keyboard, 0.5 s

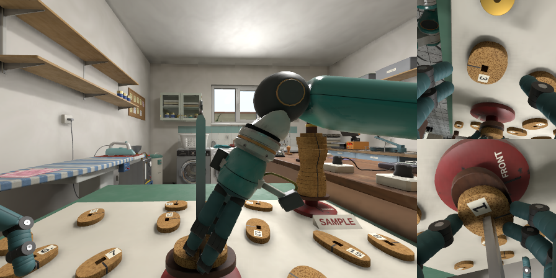R -4 152 222, -45 89 5, -28 -9 -96, 44, tips 0 -33 145, 12 31 147, -12 24 145. L -237 161 153, 46 89 1, -20 9 98, 69, tips 0 44 145, 12 -42 146, -12 -42 147. Base. Head -1 0. Camera 233, 0 0 100, 100 0 0

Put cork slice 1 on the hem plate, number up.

R> a1 f3 x15 thumb 0 -3 0 index 0 3 0
